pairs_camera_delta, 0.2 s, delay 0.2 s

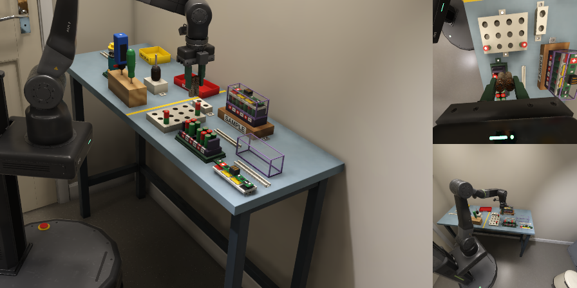R -69 -192 1663, -7 87 49, 80 -24 54, 36. Base. Camera 849, 7 -86 -50

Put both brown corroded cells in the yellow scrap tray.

position x=-26 y=-74 z=+72 rotation rx=+0.2 ry=+0.0 rz=+0.0 grip=-1 | base forward=+0 left=+0 turn_left=+0.0
